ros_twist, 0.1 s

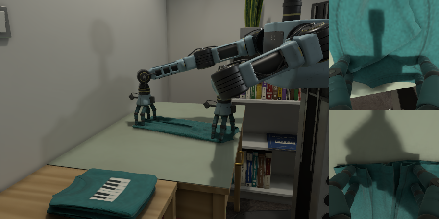R 628 -269 20, 0 2 -100, -47 -88 -2, 97, tips 18 -57 132, 19 57 131, -19 58 131, -19 -56 132. L 283 -54 18, 1 0 -100, -55 -84 -1, 112, tips 19 66 131, 19 -66 131, -19 -66 131, -19 66 131. Base. Camera 515 1073 413, 1 -97 -25, -100 0 -3

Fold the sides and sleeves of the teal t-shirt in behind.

right_twist: {linear: {x: 0.013, y: 0.086, z: -0.008}, angular: {x: 0.04, y: -0.04, z: 0.29}}
right_gripper: {position: 0.096}
right_thumb: {thumb_x: 0.000, thumb_y: 0.000, thumb_z: 0.000}
right_index: {index_x: 0.000, index_y: 0.000, index_z: 0.000}
right_middle: {middle_x: 0.000, middle_y: 0.000, middle_z: 0.000}
right_ring: {ring_x: 0.000, ring_y: 0.000, ring_z: 0.000}
left_twist: {linear: {x: -0.049, y: -0.015, z: -0.001}, angular: {x: -0.06, y: 0.05, z: 0.21}}
left_gripper: {position: 0.112}
left_thumb: {thumb_x: 0.000, thumb_y: 0.000, thumb_z: 0.000}
left_index: {index_x: 0.000, index_y: 0.000, index_z: 0.000}
left_middle: {middle_x: 0.000, middle_y: 0.000, middle_z: 0.000}
left_ring: {ring_x: 0.000, ring_y: 0.000, ring_z: 0.000}
cmd_vel: {linear: {x: 0.000, y: 0.000}, angular: {z: 0.00}}
